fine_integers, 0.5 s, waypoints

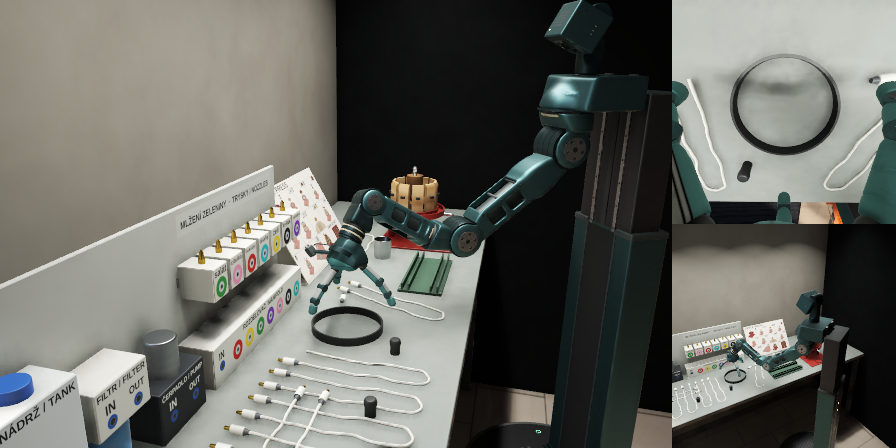R 650 60 75, 0 0 -100, -85 -52 0, 148, tips 0 -109 136, 93 54 139, -93 54 139. Base. Camera 926 1255 637, -20 -94 -29, -98 21 -1
65022,5958,7462,27416,-15337,14,14780,0,-10895,13596,9348,5397,13868,-9336,5390,13853,0,0,0

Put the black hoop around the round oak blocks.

65021,5744,4203,27416,-15337,16,14780,0,-10861,13504,9519,5430,13743,-9451,5459,13803,-5,0,2
